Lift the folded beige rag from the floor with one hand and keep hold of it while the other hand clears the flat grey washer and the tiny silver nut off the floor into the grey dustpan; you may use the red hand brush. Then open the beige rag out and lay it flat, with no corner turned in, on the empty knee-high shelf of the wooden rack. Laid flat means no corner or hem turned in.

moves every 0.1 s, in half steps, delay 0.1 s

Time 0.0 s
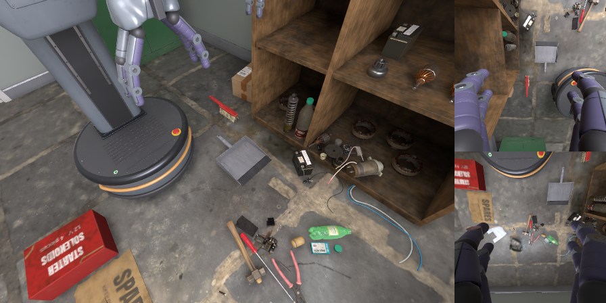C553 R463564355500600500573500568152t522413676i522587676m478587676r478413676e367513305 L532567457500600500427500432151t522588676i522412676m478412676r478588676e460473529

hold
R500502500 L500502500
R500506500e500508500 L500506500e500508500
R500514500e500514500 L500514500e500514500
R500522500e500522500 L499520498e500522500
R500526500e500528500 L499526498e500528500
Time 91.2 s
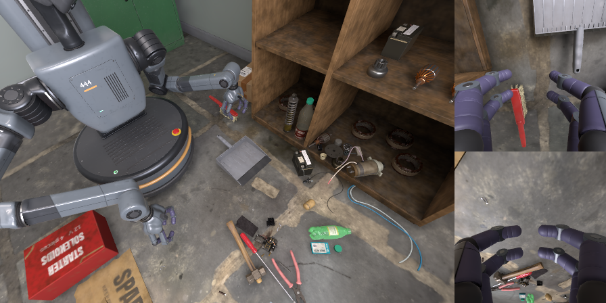C553 R419725321517599500498500600027t522477656i522523656m478523656r478477656e309621300 L495716486502600497420500441069t522544676i522456676m478456676r478544676e387671508

L554498408491502495500e562522487
L554498407490502493500e562512495
L552502408489502492500e561504507
L550504408488502492500e557510494
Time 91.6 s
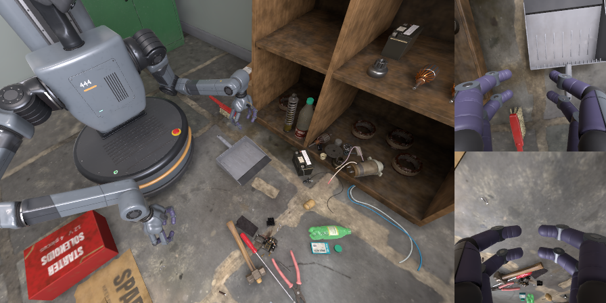C553 R419725321517599500498500600027t522477656i522523656m478523656r478477656e309621300 L507716465506599491418500442069t522544676i522456676m478456676r478544676e402674509

L550504408487500491500e549518473
L549504407486500489500e543520465
L549506407486500489500e540518462
L549506407486500489500e539516460
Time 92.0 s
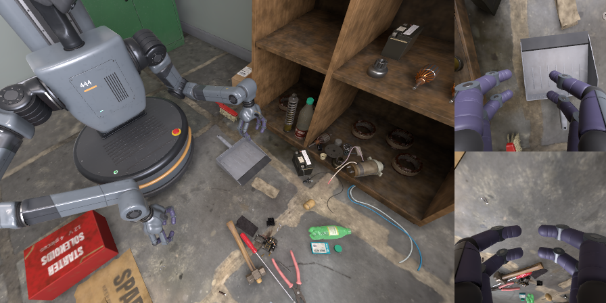C553 R419726321517599500498500600027t522477656i522523656m478523656r478477656e309621300 L519717444513598482418500442069t522544676i522456676m478456676r478544676e415677504

L549506407484500490500e538514458
L547506407484500490500
L547506407486500489500
L549508407486500489500
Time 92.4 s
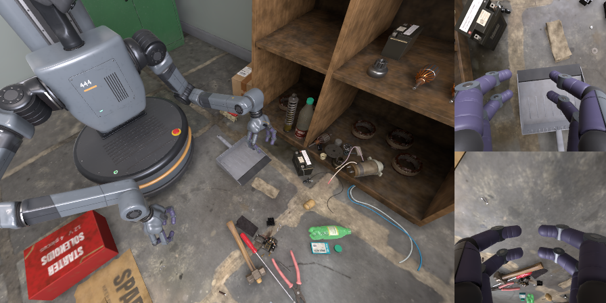C553 R419725321517599500498500600027t522477656i522523656m478523656r478477656e309621300 L530718423519594472418500442069t522544676i522456676m478456676r478544676e425681495

L552510408486500489500e543502465
L553510409484500490500e543498469
L553512411484500490500
L556516412483500488500
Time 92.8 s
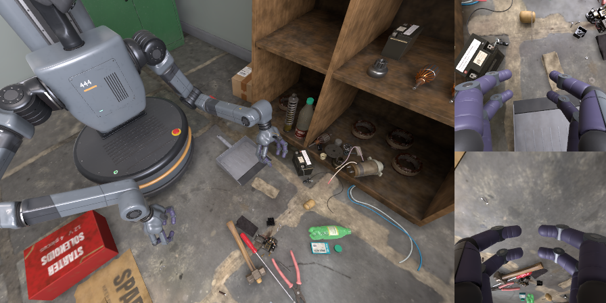C553 R419725321517599500498500600027t522477656i522523656m478523656r478477656e309621300 L542720402526589463418500442069t522544676i522456676m478456676r478544676e435681485

L557518414483500488500
L560520415483500488500
L564522419482500486500
L565526421482500486500
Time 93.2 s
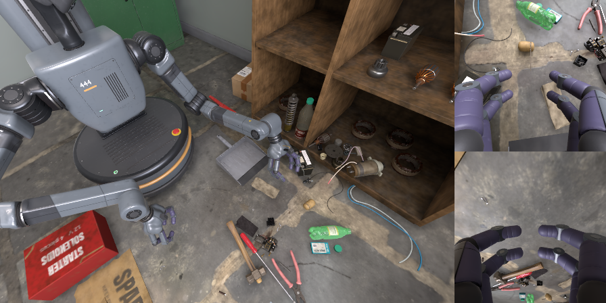C553 R419726321517599500498500600027t522477656i522523656m478523656r478477656e309621300 L556724382532582453418500443069t522544676i522456676m478456676r478544676e443681473

L565528421482500486500
L566528423482500486500
L563528427483500488500
L558526431483500488500
